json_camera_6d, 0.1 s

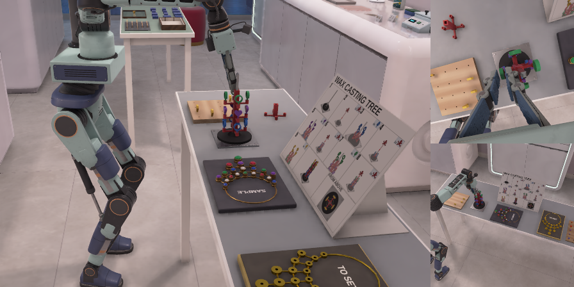R 58 -189 1514, 24 85 46, 16 44 -89, 15. Base. Camera 658, 3 -90 -43
{"arm": {"position": [0.058, -0.189, 1.514], "rotation": [0.958, -0.285, 0.037, 0.164, 0.435, -0.885], "gripper": 0.015}, "base": [0.000, 0.000, 0.000]}

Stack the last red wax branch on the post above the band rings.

{"arm": {"position": [0.053, -0.206, 1.505], "rotation": [0.958, -0.285, 0.037, 0.163, 0.436, -0.885], "gripper": 0.015}, "base": [0.000, 0.000, 0.000]}
